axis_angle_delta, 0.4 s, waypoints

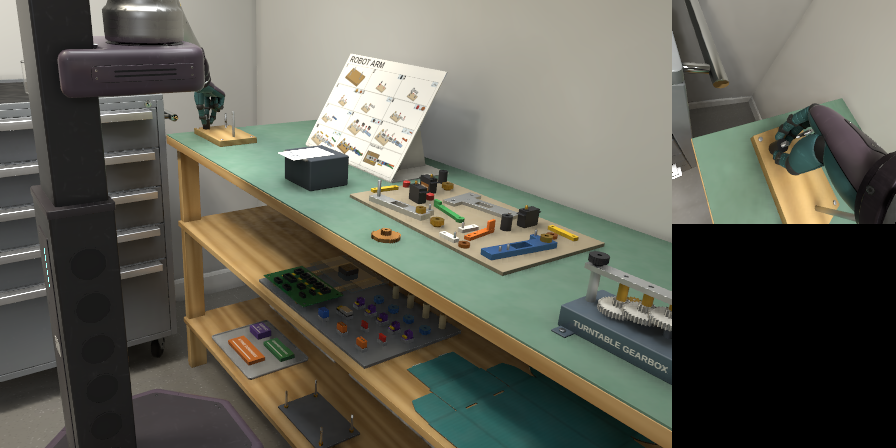R 426 612 897, -1 2 -100, 76 65 1, 14, tips 14 32 124, 24 61 125, 6 60 125, -10 43 56, -22 42 51. Base. Camera -315 -1199 1301, 53 77 -36, 83 -55 4

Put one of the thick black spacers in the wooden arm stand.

position: 0.0 0.0 -0.3; rotation: 0.72 -0.67 0.17 0.1; gripper: 0.1; thumb: 0.3 1.1 -0.3; index: -0.1 -0.7 -0.2; middle: 0.0 -0.3 -0.1; ring: 0.0 0.0 0.0; little: 0.1 -0.1 0.1
base: 0.0 0.0 0.0
